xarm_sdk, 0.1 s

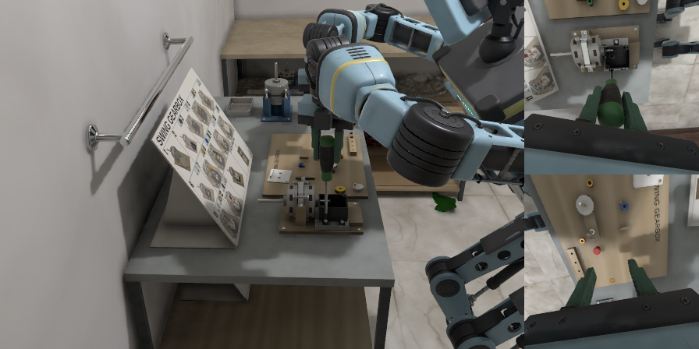R 482 -269 126, 0 0 -100, 100 -6 0, 52. L 494 93 196, -1 1 -100, -94 35 1, 32. Base. Camera 596 1053 721, 3 -86 -51, -100 -2 -3
right.set_servo_cartesian([481.9, -268.7, 126.1, -180.0, 0.1, 86.6])
right.set_gripper_position(399)
left.set_servo_cartesian([494.5, 92.9, 195.9, 179.3, 0.2, -110.6])
left.set_gripper_position(245)
base.move(0.0, 0.0, 0.0)

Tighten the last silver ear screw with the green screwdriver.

right.set_servo_cartesian([481.8, -268.8, 126.1, -179.9, 0.1, 86.6])
left.set_servo_cartesian([494.0, 93.0, 196.6, 179.5, 0.7, -81.3])
left.set_gripper_position(0)
base.move(-0.2, 0.0, 0.0)
